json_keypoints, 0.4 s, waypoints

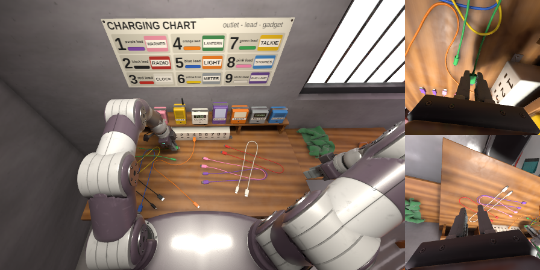R 296 -419 1028, 23 21 -95, -48 87 7, 26. L 515 151 881, 1 -26 -97, 100 1 1, 16. Base. Head 0 52. Camera 17 -1 1623, 61 0 -79, 0 -100 0
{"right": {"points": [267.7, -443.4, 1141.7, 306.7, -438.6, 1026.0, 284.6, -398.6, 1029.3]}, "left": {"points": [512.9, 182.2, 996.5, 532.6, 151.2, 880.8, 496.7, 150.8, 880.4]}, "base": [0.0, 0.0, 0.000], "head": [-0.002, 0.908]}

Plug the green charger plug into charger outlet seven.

{"right": {"points": [268.4, -443.2, 1141.7, 307.3, -438.6, 1026.0, 285.2, -398.6, 1029.2]}, "left": {"points": [506.3, 157.4, 1027.0, 525.8, 131.2, 911.1, 506.6, 125.2, 911.0]}}
